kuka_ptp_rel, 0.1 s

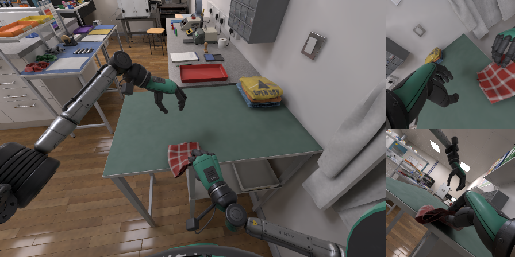R joints -4 44 -54 124 -74 -44 96, 382 -50 954, 74 23 -63, 60 19 77, 1, tips 14 37 126, 20 52 126, 4 54 126, -12 47 121, -27 49 110. L joints 60 17 -45 69 84 -77 -52, 549 -2 1054, 2 -17 -99, -7 98 -17, 40, tips 15 -19 124, 21 -74 125, 4 -74 125, -13 -75 121, -28 -76 110. Torso joints 364. Base. Head -8 45. Camera 92 -12 1423, 68 -10 -73, -14 -99 0

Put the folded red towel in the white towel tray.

R: PTP_REL {A1 1.42, A2 -0.72, A3 0.34, A4 2.16, A5 7.81, A6 -2.05, A7 -6.92}
R: GRIP(0.0)
L: GRIP(40.3)
